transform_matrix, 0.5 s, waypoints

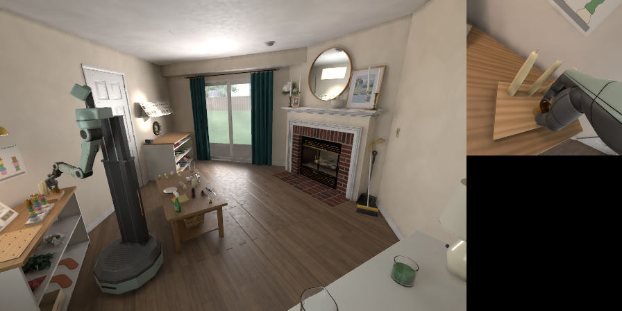R -33 -678 94, 0 -1 -100, -2 -100 1, 13, tips 19 33 148, 21 78 150, 8 53 81, -14 49 72. Base. Camera 1353 1292 853, -94 -16 -29, -15 99 -4
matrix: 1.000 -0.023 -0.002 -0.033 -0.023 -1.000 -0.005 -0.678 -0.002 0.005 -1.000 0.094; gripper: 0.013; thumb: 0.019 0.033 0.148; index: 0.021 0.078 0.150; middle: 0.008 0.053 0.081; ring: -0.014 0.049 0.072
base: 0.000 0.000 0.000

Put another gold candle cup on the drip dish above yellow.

matrix: 0.999 -0.032 -0.001 0.031 -0.032 -0.999 0.003 -0.638 -0.001 -0.003 -1.000 0.162; gripper: 0.000; thumb: 0.020 0.048 0.145; index: 0.022 0.064 0.146; middle: 0.008 0.054 0.076; ring: -0.014 0.051 0.068
